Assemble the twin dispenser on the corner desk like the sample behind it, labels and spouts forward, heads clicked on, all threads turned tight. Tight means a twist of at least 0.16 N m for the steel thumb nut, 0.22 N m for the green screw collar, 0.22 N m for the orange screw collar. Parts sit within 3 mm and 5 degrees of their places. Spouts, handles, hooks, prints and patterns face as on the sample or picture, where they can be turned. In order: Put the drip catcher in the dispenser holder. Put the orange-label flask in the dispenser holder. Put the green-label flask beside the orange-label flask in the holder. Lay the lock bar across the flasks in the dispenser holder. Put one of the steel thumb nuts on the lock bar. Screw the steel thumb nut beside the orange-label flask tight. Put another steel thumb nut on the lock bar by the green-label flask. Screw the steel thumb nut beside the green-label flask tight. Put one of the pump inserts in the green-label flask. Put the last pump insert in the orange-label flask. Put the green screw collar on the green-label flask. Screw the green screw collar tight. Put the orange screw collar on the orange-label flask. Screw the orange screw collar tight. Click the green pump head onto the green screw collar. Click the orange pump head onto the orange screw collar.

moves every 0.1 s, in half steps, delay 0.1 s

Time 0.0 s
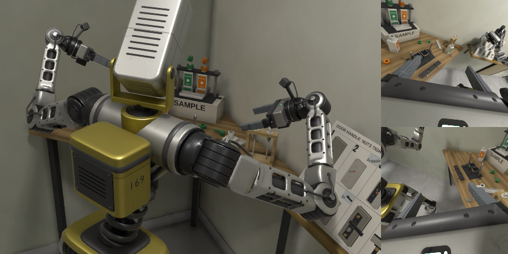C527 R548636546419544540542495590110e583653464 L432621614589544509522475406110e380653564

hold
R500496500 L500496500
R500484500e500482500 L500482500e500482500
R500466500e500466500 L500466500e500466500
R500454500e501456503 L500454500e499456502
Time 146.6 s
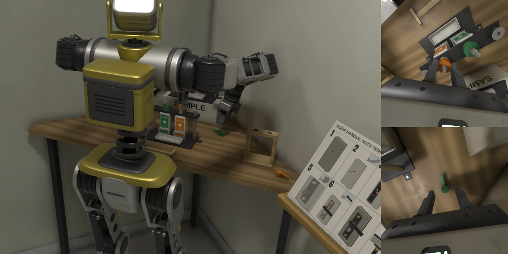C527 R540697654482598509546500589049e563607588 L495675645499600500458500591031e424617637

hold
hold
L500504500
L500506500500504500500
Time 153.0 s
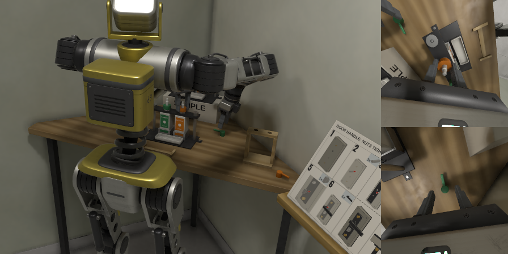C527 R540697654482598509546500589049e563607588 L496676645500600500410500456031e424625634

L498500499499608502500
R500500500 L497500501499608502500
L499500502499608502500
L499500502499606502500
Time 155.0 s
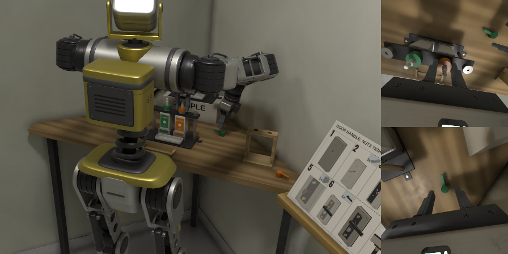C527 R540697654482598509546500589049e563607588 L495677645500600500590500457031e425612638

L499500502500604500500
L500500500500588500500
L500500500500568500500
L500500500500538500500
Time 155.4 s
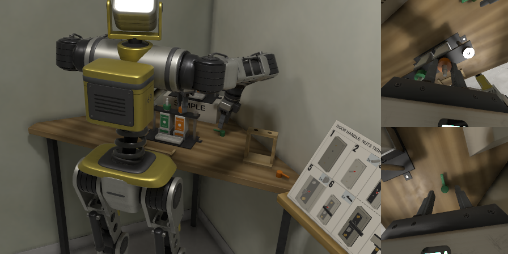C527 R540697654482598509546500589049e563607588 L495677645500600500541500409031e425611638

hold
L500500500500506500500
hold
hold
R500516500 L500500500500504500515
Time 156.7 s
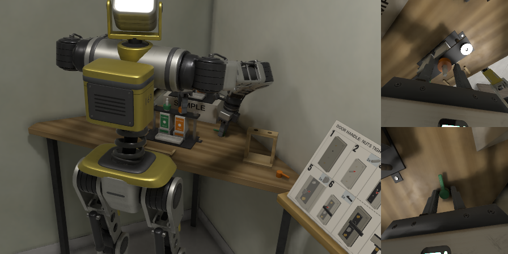C527 R540708654481598510547500588022e560615589 L496677645500600500530500405046e425610638

hold
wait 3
R500486500 L500480500
R500470500500498500500 L500462500
R497466501500488500500 L500462500502496496500
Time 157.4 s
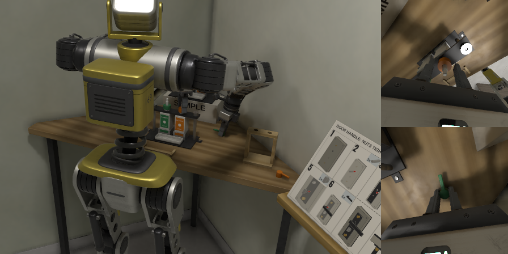C527 R540708654481598510547500588021e560614588 L495677645500600500530500405046e425610638

R491472500500478500500 L499474497505490491500e478484507
R486472501500470500500 L491482491507484483500e459486510
R478466500500464500500 L483486482509480478514e441496509
R468462501500464500500 L473492474510478476500e431504507
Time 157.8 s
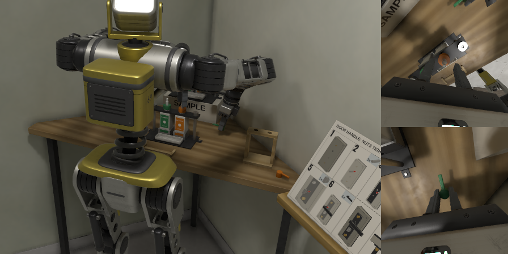C527 R538700654480598507533500594021e562611588 L495669644507600503537501407046e419606640

R463460505500464500500 L465500468511478474500
R457460504500464500500e483476518 L459508467513478475500
R452458504500464500500 L454514467514478478500
R451460503498462499500 L452520468514478478500
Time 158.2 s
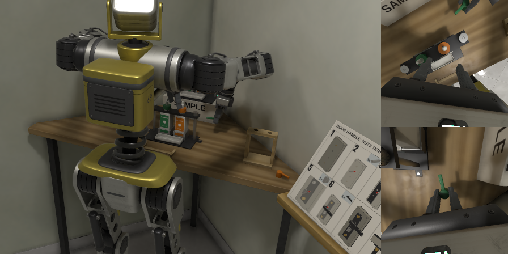C527 R530691655479598502506499600021e559606591 L487669638523596515552501414060e404608640

R448460504500462500500 L450524471514478478500
R445460505500464500500 L449526477516478479500
R445458505500464500500 L450528483517478480500
R444460502500464500500 L451530490519476481500
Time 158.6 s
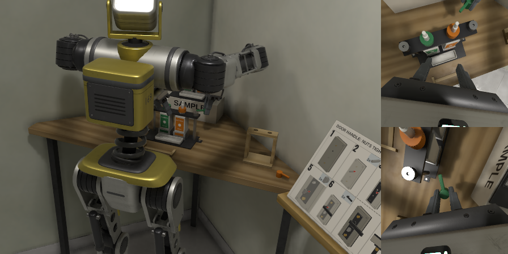C527 R519682656480598496478499598021e554602595 L477674631535589531565500424060e389614637

R444462502500464500500 L453532495519476481500
R443462501500464500500 L455534503521478482500
R444464500500464500500e461478522 L457534509523478483500
R446466499500464500500 L459534514522478484500
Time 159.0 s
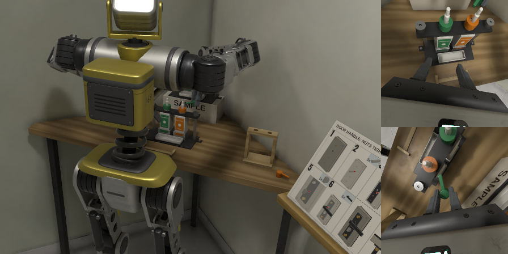C527 R508675656481598491455500589021e547599599 L467680630540579547576500435060e378624629

R447466497499464502500 L462532516521478486500
R448468495499464502500 L472526515519484490500
R450470492500464500500 L480518512515488492500
R451472490500464500500 L489508508
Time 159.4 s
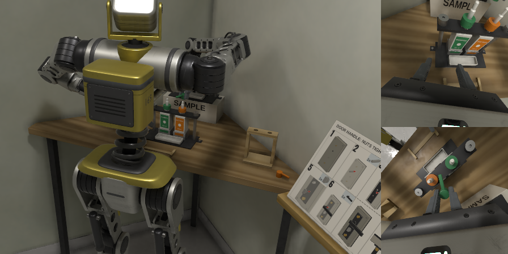C527 R495666655484598486430499571021e539596603 L458687633539564566586500449060e373632623

R452474488500464500500 L496502503
R456476486500464500500
R458478485500466500500
R466484487500472500500
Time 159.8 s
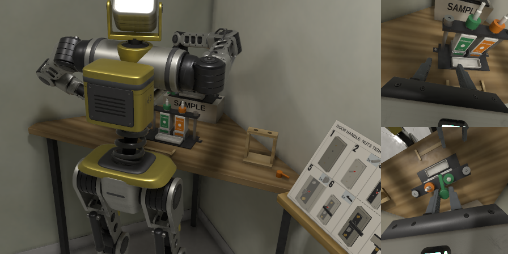C527 R486661653489598483415499552021e532594605 L457689634538561569588500452060e372633621

R476490490500480500500
R488494493500488500500
hold
hold
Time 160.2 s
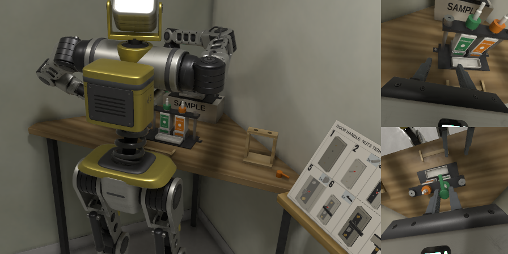C527 R479658650492598481406500534021e528593606 L457689634538561569588500452060e372633621

hold
R502514501e497498501
R503526499e495508504
R503530499
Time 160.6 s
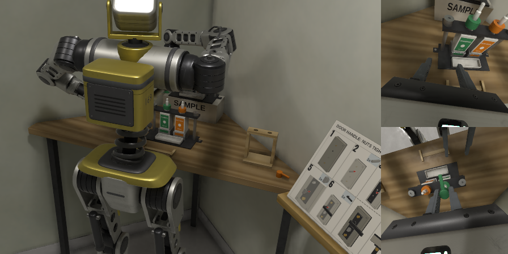C527 R479659650492598481406500534021e528592606 L457688634538561569588501452060e372633621

R500528500
R500520500
R500514500
R500512500
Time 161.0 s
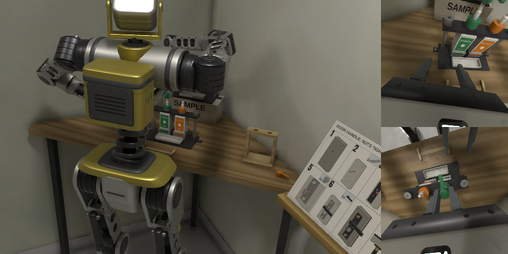C527 R479665650492598481406499534021e528595606 L457689634538562569588500452060e372633621

R500512500
hold
R500502500
hold
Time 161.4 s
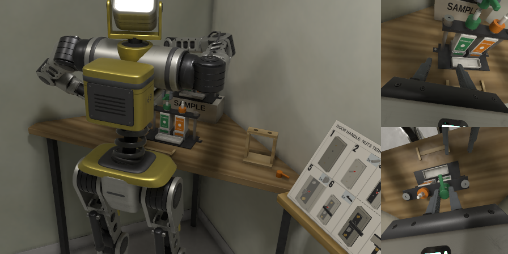C527 R479667650492598481406500534021e528597606 L457689634538562569588500452060e372633621

hold
R500506500498500499500
R500512500
R500516500
R500520500
R500526500
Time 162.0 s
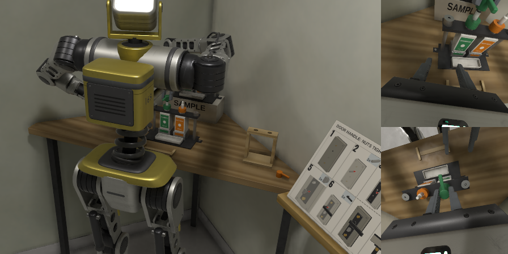C527 R479668650493598480406500534021e527598606 L457688634538561569588501452060e372633621

R500534500
R500540500
R502544501
R502536501
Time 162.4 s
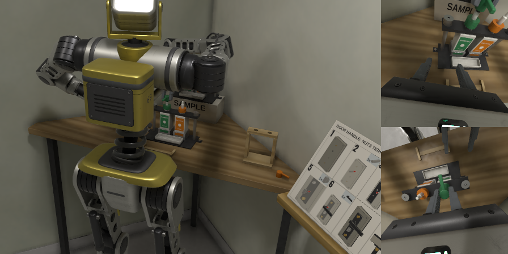C527 R479668650493598480406500534021e526598606 L457688633538561569588501452060e372633621

R500526500
R500524500
hold
hold
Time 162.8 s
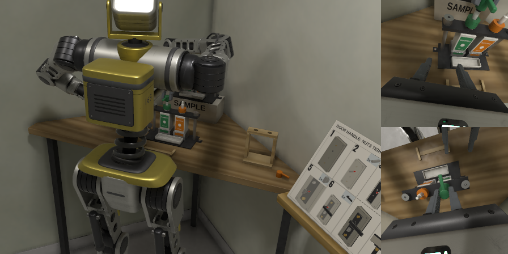C527 R479668650493598480406500534021e526598606 L457689633538561569588501452060e372633621

hold
R500514500
R500504500500500500517
R500502500
R500500500
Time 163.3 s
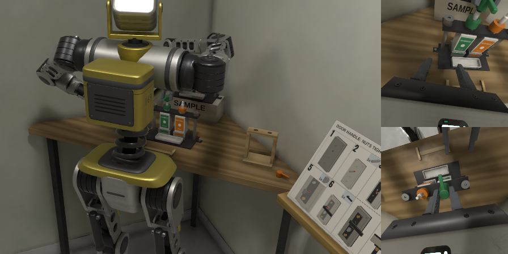C527 R479668650493598480406500534037e527598606 L457689634538562569588500452060e372633621

hold
R500496500
R500480500e503480499 Le502500501
R503462499500498500500
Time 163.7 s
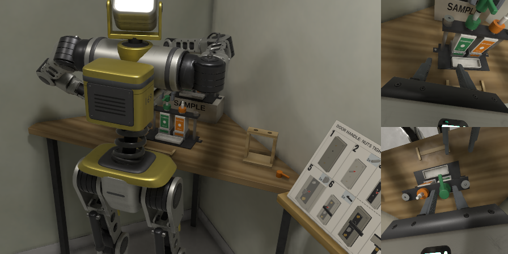C527 R479667650493598480406500534038e527598606 L457688634538561569588500452060e372633621

R509460491503490499500
R519470481504482500509
R544484460505476498500
R563496441505474498500
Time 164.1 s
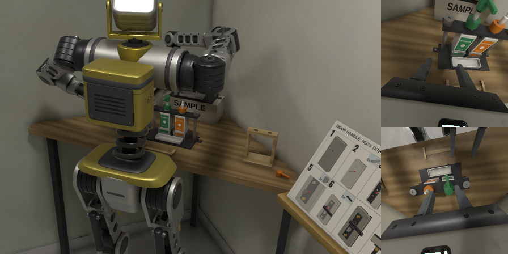C527 R482660647495598482403500525047e531592605 L457688634538561569588500452060e372633622

R574508428505476498500e594478459
R576518425504478500500e591482453
R576524425503480499500
R577528427503482499500
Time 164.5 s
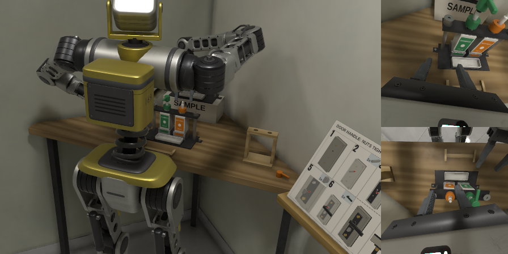C527 R499662632499599486400500508047e551588597 L457689634538561569588500452060e372633622

R579530428503482499500
R579532428503482499500
R579532431503484499500e563506432
R578534433503484499500e563504423
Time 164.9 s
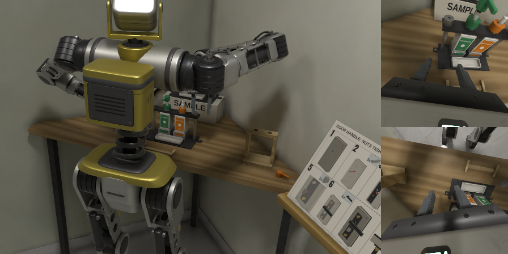C527 R514668618501599488400500496047e568589584 L457689634538561569588500452060e372633622

R579534436504484500500e557510417
R581536436504486502500e552516410
R583536437502486501500e545518406
R584536440503484499500e539522401
